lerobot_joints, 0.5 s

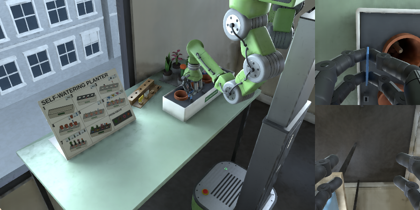R joints 65 -18 82 51 114 154 50, 249 -569 1057, -1 -1 -100, 100 0 -1, 77, tips 18 -46 147, 18 47 147, -18 47 147, -18 -47 147. L joints -17 -46 62 91 129 138 -35, 330 116 952, -1 -1 -100, 100 0 -1, 0, tips 19 6 145, 18 -6 146, -18 -6 146, -18 6 146. Torso joints 827. Base. Camera -309 1069 1744, 54 -58 -61, -73 -68 0
{"right_j1.pos": 65.4, "right_j2.pos": -18.1, "right_j3.pos": 82.0, "right_j4.pos": 51.4, "right_j5.pos": 114.5, "right_j6.pos": 153.8, "right_j7.pos": 49.5, "right_grip.pos": 61, "right_thumb_x.pos": 18.2, "right_thumb_y.pos": -46.4, "right_thumb_z.pos": 146.6, "right_index_x.pos": 18.4, "right_index_y.pos": 47.1, "right_index_z.pos": 147.1, "right_middle_x.pos": -18.4, "right_middle_y.pos": 46.7, "right_middle_z.pos": 146.6, "right_ring_x.pos": -18.4, "right_ring_y.pos": -46.6, "right_ring_z.pos": 146.5, "left_j1.pos": -17.2, "left_j2.pos": -46.1, "left_j3.pos": 62.4, "left_j4.pos": 91.5, "left_j5.pos": 128.6, "left_j6.pos": 137.8, "left_j7.pos": -35.0, "left_grip.pos": 0, "left_thumb_x.pos": 18.6, "left_thumb_y.pos": 5.8, "left_thumb_z.pos": 145.3, "left_index_x.pos": 18.4, "left_index_y.pos": -6.3, "left_index_z.pos": 145.9, "left_middle_x.pos": -18.4, "left_middle_y.pos": -6.3, "left_middle_z.pos": 145.8, "left_ring_x.pos": -18.4, "left_ring_y.pos": 5.8, "left_ring_z.pos": 146.0, "t1.pos": 826.9, "forward.pos": 0.0, "left.pos": 0.0, "turn_left.pos": 0.0}

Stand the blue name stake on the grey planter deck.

{"right_j1.pos": 65.4, "right_j2.pos": -18.1, "right_j3.pos": 82.0, "right_j4.pos": 51.4, "right_j5.pos": 114.5, "right_j6.pos": 153.8, "right_j7.pos": 49.5, "right_grip.pos": 61, "right_thumb_x.pos": 18.0, "right_thumb_y.pos": -46.6, "right_thumb_z.pos": 146.6, "right_index_x.pos": 18.4, "right_index_y.pos": 46.7, "right_index_z.pos": 147.1, "right_middle_x.pos": -18.4, "right_middle_y.pos": 47.2, "right_middle_z.pos": 146.5, "right_ring_x.pos": -18.4, "right_ring_y.pos": -46.3, "right_ring_z.pos": 146.5, "left_j1.pos": -17.3, "left_j2.pos": -45.3, "left_j3.pos": 60.5, "left_j4.pos": 91.6, "left_j5.pos": 129.8, "left_j6.pos": 136.0, "left_j7.pos": -33.7, "left_grip.pos": 0, "left_thumb_x.pos": 18.6, "left_thumb_y.pos": -19.9, "left_thumb_z.pos": 128.3, "left_index_x.pos": 18.4, "left_index_y.pos": 31.3, "left_index_z.pos": 117.7, "left_middle_x.pos": -18.4, "left_middle_y.pos": 30.9, "left_middle_z.pos": 117.7, "left_ring_x.pos": -18.4, "left_ring_y.pos": -32.1, "left_ring_z.pos": 117.2, "t1.pos": 826.9, "forward.pos": 0.1, "left.pos": 0.0, "turn_left.pos": 0.0}
